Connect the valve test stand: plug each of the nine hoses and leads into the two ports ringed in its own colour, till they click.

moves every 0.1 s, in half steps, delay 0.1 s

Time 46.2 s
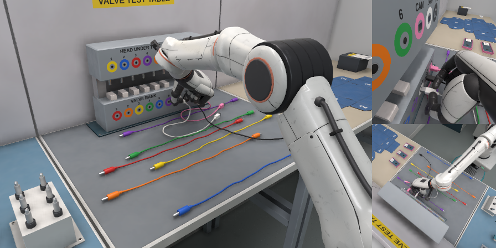C527 R497603494472588539581500558002t525550654i526580657m509564589r485561579l469560572e535533353

R498498501
hold
hold
R497498500500504500500t502511495i502489494m500500501
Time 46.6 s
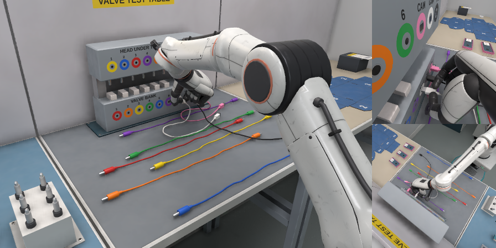C527 R497603494472588539581500558001t524550654i526580657m509564589r485561579l469560572e535533354

R497498500500508500500t502517492i503483490r500500501l501499501
R496498501500508500500t503520491i503481489
R494498502500508500500r500501500
R493498504l500500499
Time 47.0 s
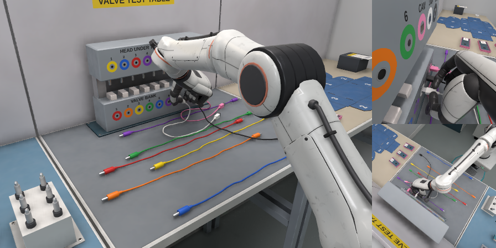C527 R496602494474588540584501554000t524551654i528580657m509564590r486561580l469559573e533535354

R495500504500502500500i501481488m500500499
hold
hold
hold
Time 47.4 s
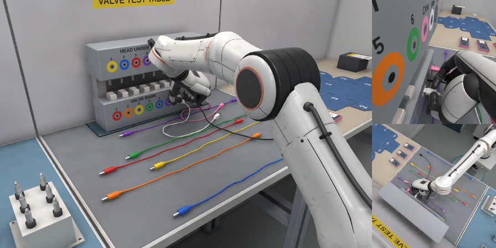C527 R496602495475588541585501552000t522551654i527580657m509564589r486561580l468559572e532536356

R500500500t505514493i502485492
R500498497t502505498i501495498
Rt500499500i500501500
hold
R502500496502500499500t499497500i499502500
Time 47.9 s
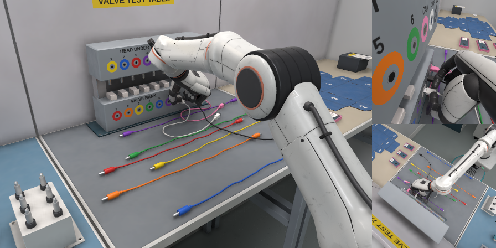C527 R496602495474588540585501552000t523551654i527581657m509564589r486561580l468559572e532536355

R505502493505498496500t500497500i500503500
R508504488511492491500
R512506483515488487500t502504500i498499499m499498517r500496514l502497513
R512506480518488488500t502507500i498499499
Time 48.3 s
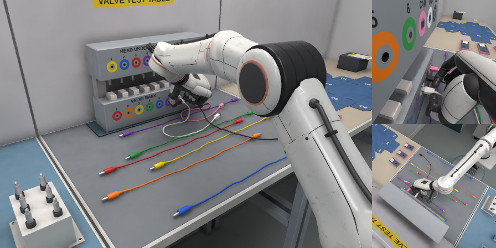C527 R497603494477587544583493556005t522548654i527584657m509564589r486561580l469559573e533534353

R510504481515490490500
R504502489509494495500t501504500l500500502
Rt500503500m500500501
R498496501t500503500
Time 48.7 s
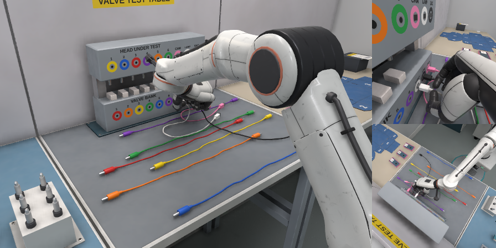C527 R498604491479583551579483560000t524555654i525583657m509562605r486557594l470556585e535528348

R497496503t500503500
R495496504t500500499i501498499
R492496506t501507496i502491496m499500497r500500497l501500498
R491496508t503514492i504484492m500499495r500500496l501500496
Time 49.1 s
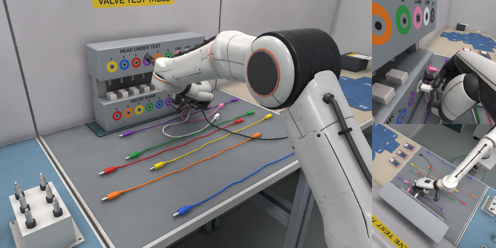C527 R498604492479584551579483559000t524558654i526583656m509562605r486557593l470556585e534528348

R488498510t503516491i503483491r500500496
R488496510t503516491i502483491m501500495r500500496l501501496
R491492508t503518490i501483491m500500495r500501496l501501496
Ri503482491m500500496r500501496
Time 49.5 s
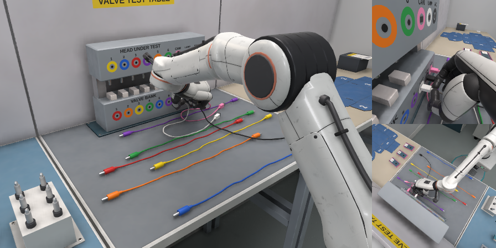C527 R497603493479584551579483559000t523559653i526580655m509561599r486557588l470556579e534530350

Rt505519489i504481490m500500496r500501496l500501497
Rt504520488m500500496r500501496l500501497
R489492509t503521487i501480488m500501496r500501496l500501497
hold
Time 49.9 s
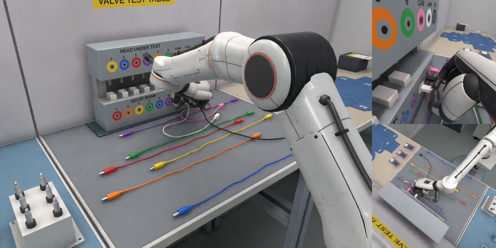C527 R497603493480583551579484559000t522559654i526579655m509561593r486558583l470558575e534530349

Rm500501498l500501498
R497496500t505515491i503485492m500500502r500500502l500500501
R502498496t503504497i501494498m500499507r500499503l501498505
R505500493t502495500i500501501m500500512r500499508l501497509
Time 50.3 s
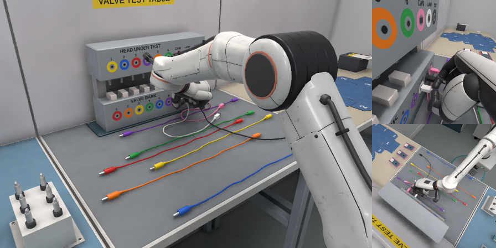C527 R497603493479583551579483559000t523559654i526579655m509562592r486559582l469558574e534529349

R506498492t502494500l501498508
R508492488t501493501i500502501m500501506
R513480484t500497501m500500503r500500503l500500503
R518468478r500500503
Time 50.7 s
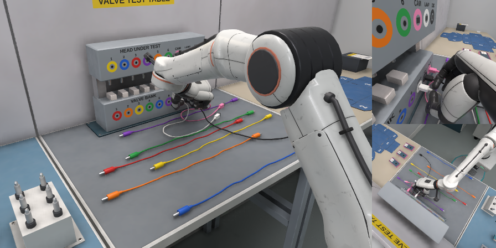C527 R498602491479583551579483559000t525552654i526581657m509562604r486558590l470555583e534528348

R523458471r500500503
R531450459t500501500
R529452447
R493470435496500501500
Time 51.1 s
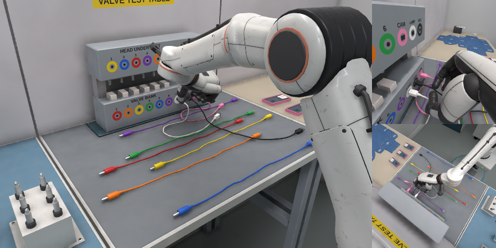C527 R504593484479583551579483559000t525553655i526581657m509561605r486558593l470555585e539521341

R447494430494500502500
R413514429493500504500
R400526435491500505500
R397530438491500505500
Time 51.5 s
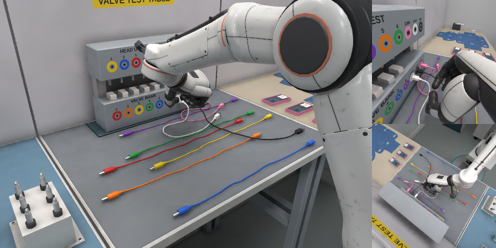C527 R491593469477584548579487560000t525553655i526581657m509561605r486558593l470555585e538516332

R397528438491498508500
R398528436491498508500
R404530440489498509500
R423530460491498508500
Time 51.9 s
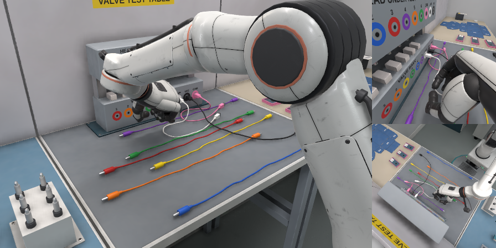C527 R468599455473586543579495560000t525553655i526581657m509561605r486558593l470555585e530518331

R446528482494498508500
R472520494
R492508499
hold
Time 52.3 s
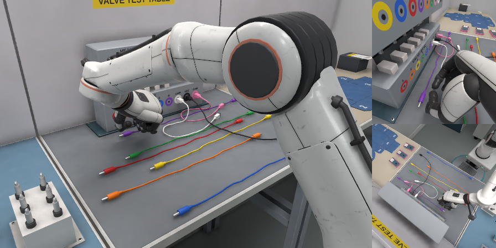C527 R458605451470586540579500561000t525553655i526581657m509561605r486558593l470555585e525522332

hold
R490506516
R476514533
R468522542
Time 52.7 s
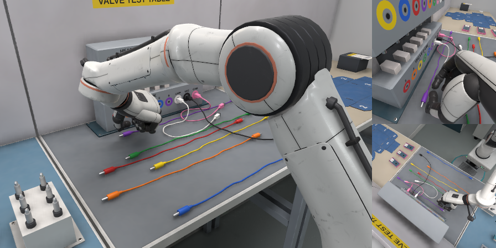C527 R456606453469587539579500561000t525553655i526581657m509561605r486558593l470555585e524523333

R468526542
R482532525
R498532504
R518520478
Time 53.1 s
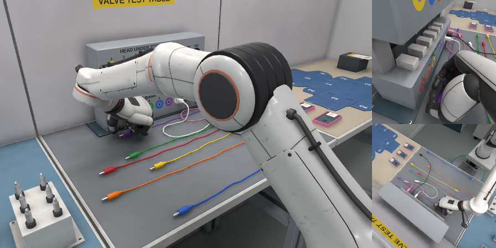C527 R450613460470587539579500561000t525553655i526581657m509561605r486558593l470555585e517532340

R531508462
R535500458
R531498462
R519498476
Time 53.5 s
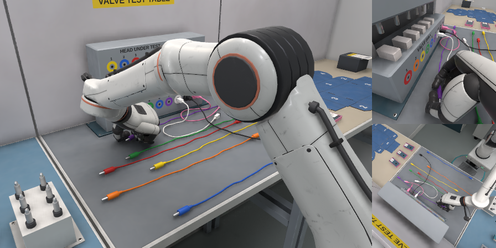C527 R456615453469586540579500561000t525553655i526581657m509561605r486558593l470555585e521526336

R506498492499500498500
hold
Ri499499500
hold
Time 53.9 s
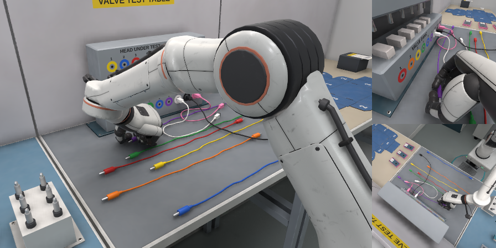C527 R457615451469587540579500561000t525553655i526581657m509561605r486558593l470555585e522524334

Rt500497500i499502500
R501492502t500492500i499508499
R500482503i499509499
R500466503i499506500
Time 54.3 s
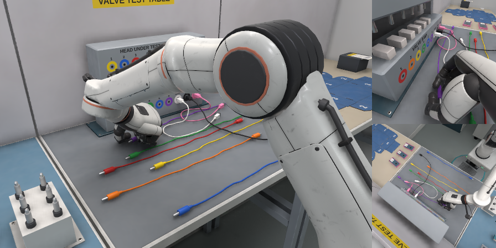C527 R457614451469587540579500561005t525548655i525586656m509562605r486558593l470555585e522524334

R501456502498498501500i500501501
R507448505490480500500
R513448510483464498500i500499500
R519454513479456497500
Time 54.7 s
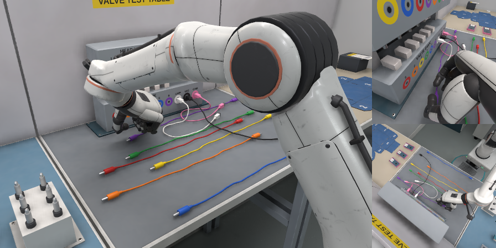C527 R457605452466588532573503569010t525545655i525589657m509561605r486558593l470555585e525522333

R519468513478452495500
R519478513481450495500
R519482513486448496500
R520488512489448496500
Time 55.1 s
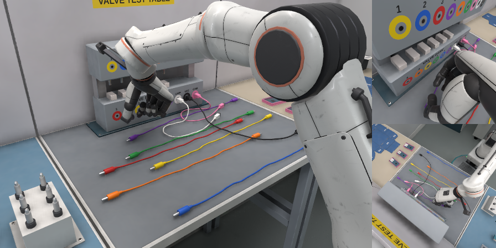C527 R460599453464593505544513589009t525545655i525589657m509561605r486558593l470555585e533519335

R520492509493446498500
R522498508498446501500
R521500506504448505500
R519504505505450509500
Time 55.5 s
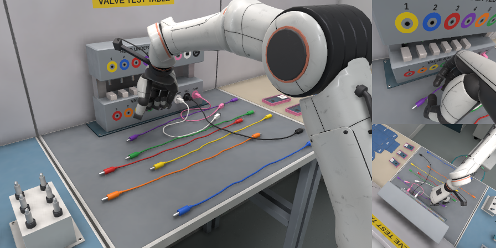C527 R464598454467594487505516599009t525545655i525589657m509561605r486558593l470555585e538520339

R518508503506454513500
R518510503507456515500
R517512502507456518500
R516516500505456522500
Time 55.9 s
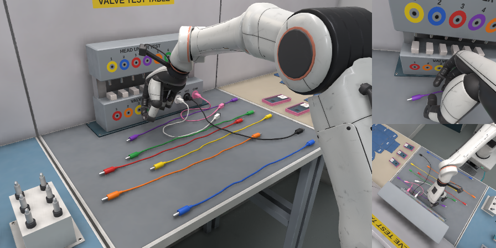C527 R467600454466592479468509594009t525545655i525589657m509561605r486558593l470555585e542521343

R512522498504458520500
R505528496502462519500
R501526494499474514500
R501516494
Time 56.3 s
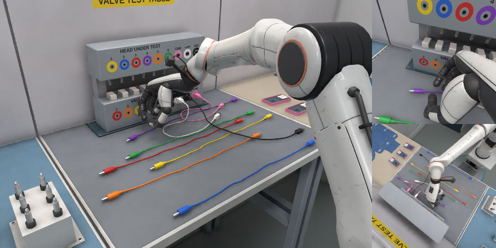C527 R468605454462588471441501581009t525545655i525589657m509561605r486558593l470555585e546526351

R499504496500498503500
R500498497
hold
hold
R485506491500506500500
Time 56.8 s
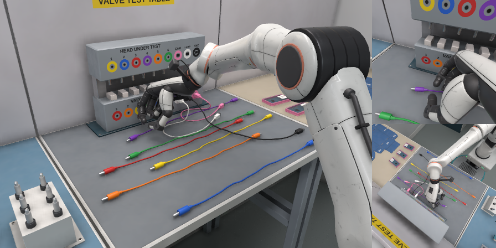C527 R468606453461587470439500579009t525545655i525589657m509561605r486558593l470555585e546528353

R467514485500510500500
R454522479500512500500
R454528479500512500500t500502500i501497500
R469532484500508500500t500505500i501495500
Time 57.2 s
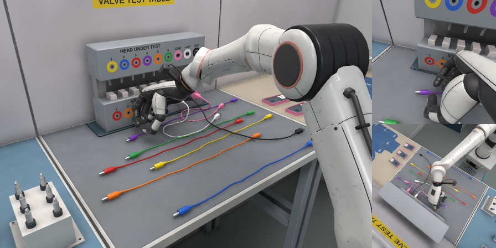C527 R462609451459587472444500583009t525545655i525589657m509561605r486558593l470555585e544527350

R488530495i501495500
R499524498500502500500i500495500
R502514499t500502500i500495500
Rt499503500i500495500
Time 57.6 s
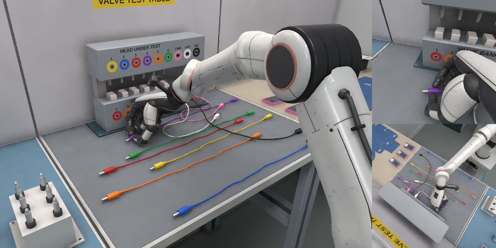C527 R457615449458586473447500585002t525549655i526583657m509561605r486558593l470555585e542527350

Rt499501499i500498499
Rt500506496i501493496m500500497r500500497l500501497
Rt500512494i502489493m500500495r500500496l501500496
Rt501513494i503488494r499500496l501501496
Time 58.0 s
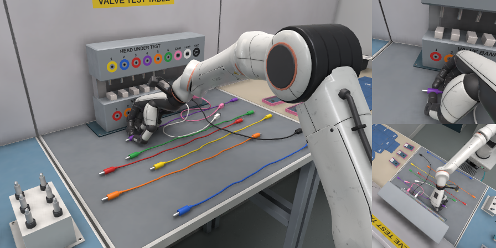C527 R457616449458587473447500585000t525550654i526580656m509561604r486558592l470556584e541527350

Rt500514495i502489495m500500495r499500496l501501496
Rm500500496r500500496
Rt500513495m500500496r500501496l501501497
R500500497t500511495i502491496m500500496r500501496l500501497
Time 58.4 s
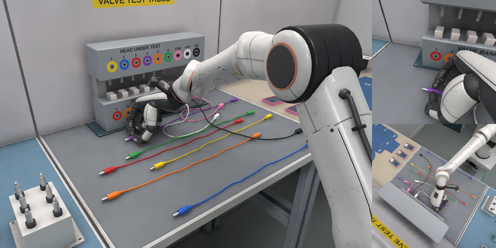C527 R458616449458587473447500585000t526551654i526579655m509562597r486558587l470557579e541527350

R500496497t500510496m500500496r500501496l500501497
R496488495i501492497m500500496r500501496l500501497
R492482491t500508497i500494498m500501496l500501497
R487478487t500505498i500497499r499502498l500501497
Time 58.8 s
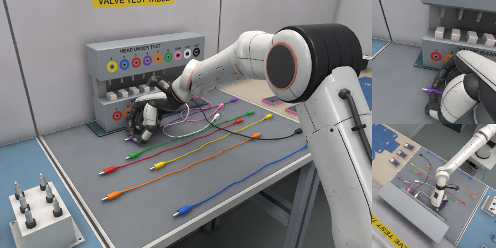C527 R457615449458587473447501585000t525551654i527579656m509562592r486559582l469558575e541527350

R483478483t500503498i500498499m500502498r499502498
R482480481
R483482483502502499500
R491476489503516495500t500504499i501496499r500501500l500500501
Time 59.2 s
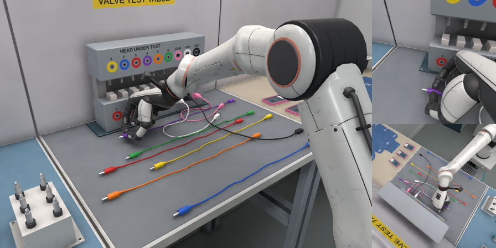C527 R453611446458587473447500585000t525551654i526580656m509564589r486560579l469559572e541525347

R502466496504530489500
R517466504504534486500t500505498i501495498
R528472516504536483500t501506497i501494497l501500500
R538476523503538482500t501507497
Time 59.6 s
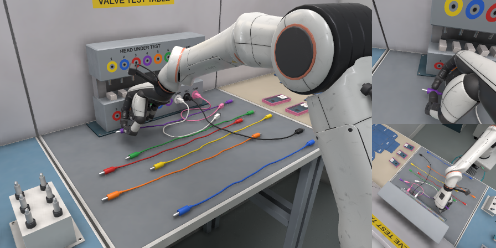C527 R454605446460590483464502593000t525551654i526579657m509564589r486561580l468560573e541519339

R543478530503538482500t501508496i501493496
R551480533502542483500t501509496i502492496
R560482538503548485500
R567484543505552488500
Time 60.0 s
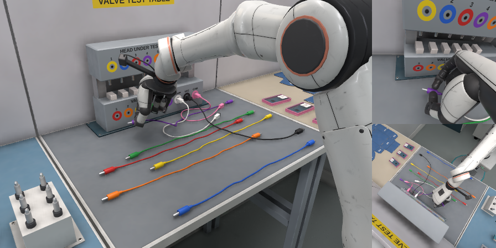C527 R463601453467594495494504600000t525551654i526579657m509564589r486561580l469560572e540517335

R574490548509556492500i501491495
R576496551513558494500
R571500548520554499500
R564506543527550501500
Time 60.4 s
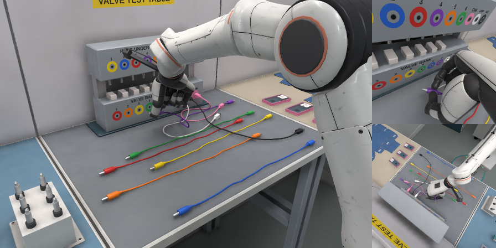C527 R479599464473595512535498594000t525551654i527579657m509564589r486561580l469560572e540517335

R556510542531550500500
R545514546533548499500
R527516548530542499500
R508516548523534497500
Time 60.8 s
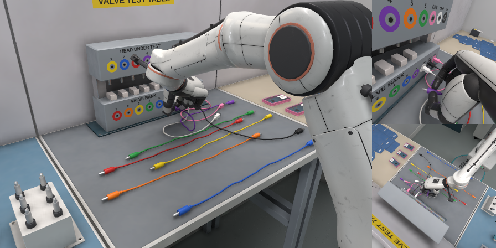C527 R491601475481589541566481573000t525551654i526579657m509564589r486561580l469560572e537520338

R495510538515522496500
R494506521
R496500508i501492496
R498498504t500506497i500494497
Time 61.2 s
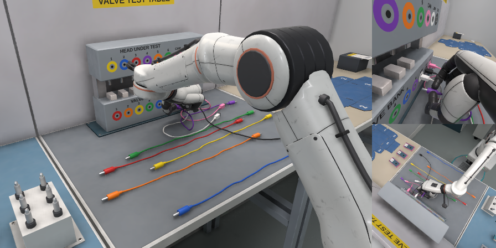C527 R492603484490584553577473558000t525551654i526579657m509564589r486561580l469560572e530528345

Rt500504498i500496498
hold
Rm500500501
hold
R502498499501502502500
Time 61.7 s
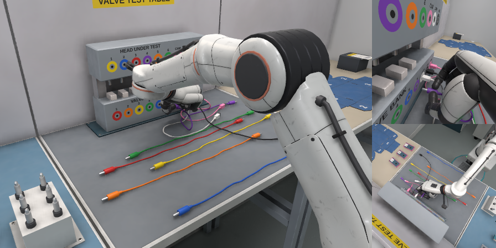C527 R491603485490584553576472558000t525551654i526579657m509564589r486561580l469560572e530528345

R498498504501504502500
R495498509504506502500
R492498512504506502500
R493498511501504502500
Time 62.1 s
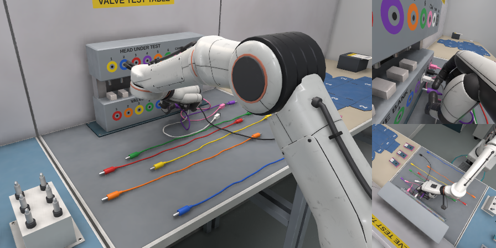C527 R491603486491583554578472556000t525551654i526579657m509564590r486561580l469560572e528530347

R495496509501502502500
R498498507
R497498505r500500501
R495496507l501499501
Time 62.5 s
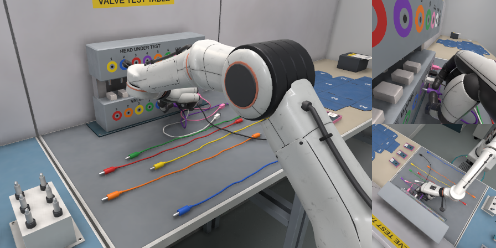C527 R489603488491583555580473554000t525551654i526579657m509564590r486561580l469560572e527533349

hold
hold
hold
R500500503t501505498i501495498m500500501
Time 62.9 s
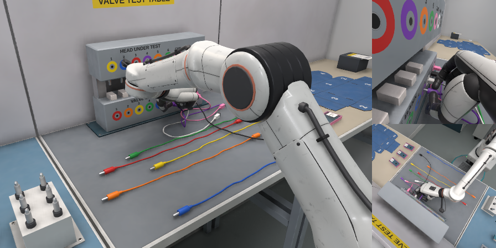C527 R488603489491583555580473554000t525551654i526579657m509564590r486561581l469559573e526533349

Rt502508497i502492496
R498498504t502511495i502489494
R495496504t502513494i502487493m500500499r500500499l500500499
R495496504t503515493i503486492
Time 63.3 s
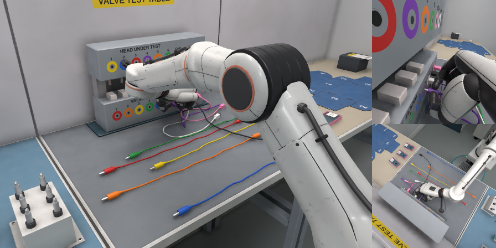C527 R488603490491583555580473554000t525551654i526579657m509564591r486561581l469559573e526534350

R497496505t503517492i503484491l500501499
Rt503519491i503482490
Rt504520490i504482489r499501499
Ri504481488
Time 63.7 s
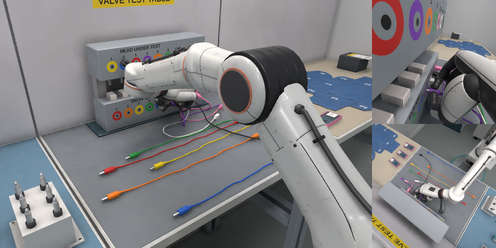C527 R487603490491583555580473554000t524552654i526579657m509564590r486561580l468559572e525535350

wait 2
Rt504517491i504483489m500500499
Rt503514493i503486492
R502498499t501505498i501495498m499500500
Rt500499500i500501500m500500501
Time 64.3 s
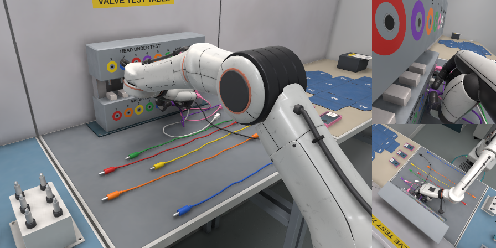C527 R487603490491583555580473554000t524552655i526579657m509564589r485561579l468560572e525535350

hold
Rt500498500i500502500
Rt500497500i499503500
Rt500496500i499504500
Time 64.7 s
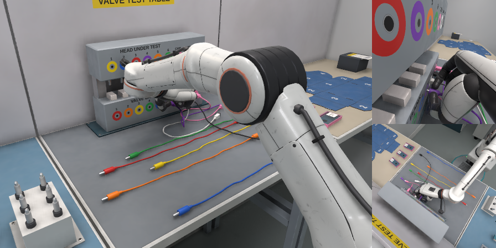C527 R487603490491583555580473554000t524551655i526581658m509564590r485561579l468560572e525535350

hold
Rt501500500m500499506r500497504l501498504
Ri500501499m500498510r500498504
Rt500502500i500500499m499498510r500497509l501497508
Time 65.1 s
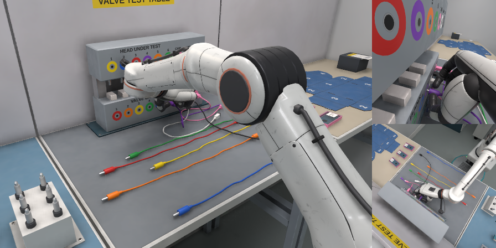C527 R487603490491583555580473554006t524547655i525584658m509563591r485560580l468559573e525535350

Rm500498506r500499506l501499505
Rm500499504l501500504
R502498496m500500503r500500503l501500502
R506500492r500500503l500500502
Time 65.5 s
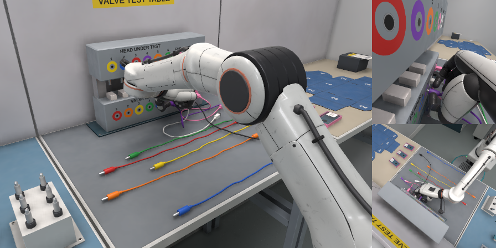C527 R487603490491583555580473554003t524549655i525585657m509560602r485558589l469557580e525535350

R513502484501496502500m500501502r500500503l500500502
R518502478503494503500t500503500i500497500m500501502r500499503l501499503
R519500476503494503500t501505500i501495500
R515502480501494502500i501495500
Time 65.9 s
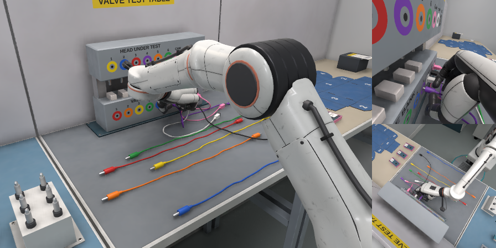C527 R489603488489582556579473555002t524550655i525584657m509561604r486558592l469556583e528531347

R510500490t500504500i501494500
Rt499503500i500495500
R500496500t499504500i500495500
R497496503t500500499i500498499
